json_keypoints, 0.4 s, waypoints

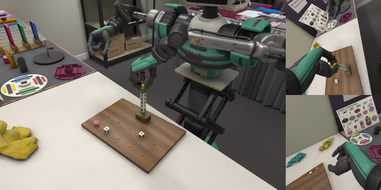R 492 -226 217, 54 61 -57, 75 -66 1, 18, tips 15 24 124, 15 70 125, 7 43 75, -10 40 66, -21 39 60. L 491 30 168, 1 0 -100, -44 90 -1, 13, tips 15 -33 124, 24 -62 126, 7 -60 125, -10 -42 56, -22 -42 51. Camera 932 464 557, -58 -58 -57, -70 71 0
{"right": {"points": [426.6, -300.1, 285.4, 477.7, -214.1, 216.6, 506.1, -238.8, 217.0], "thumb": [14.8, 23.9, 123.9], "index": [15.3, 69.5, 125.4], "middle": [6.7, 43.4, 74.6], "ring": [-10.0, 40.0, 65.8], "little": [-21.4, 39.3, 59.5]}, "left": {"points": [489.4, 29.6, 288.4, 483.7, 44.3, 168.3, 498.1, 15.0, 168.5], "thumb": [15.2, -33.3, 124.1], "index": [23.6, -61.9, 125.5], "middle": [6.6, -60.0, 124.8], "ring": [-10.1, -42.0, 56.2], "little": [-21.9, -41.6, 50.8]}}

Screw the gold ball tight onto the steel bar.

{"right": {"points": [426.6, -300.0, 284.6, 477.7, -213.9, 215.7, 506.4, -238.9, 216.3], "thumb": [15.0, 23.9, 124.0], "index": [14.9, 69.1, 125.4], "middle": [6.7, 43.5, 74.7], "ring": [-10.0, 40.1, 65.3], "little": [-20.7, 39.3, 59.7]}, "left": {"points": [490.8, 29.2, 287.5, 495.4, 38.7, 167.5, 488.2, 19.6, 167.4], "thumb": [16.8, -47.1, 120.2], "index": [22.1, -52.9, 122.6], "middle": [6.1, -54.1, 121.9], "ring": [-10.5, -41.6, 56.9], "little": [-21.1, -40.8, 51.2]}}
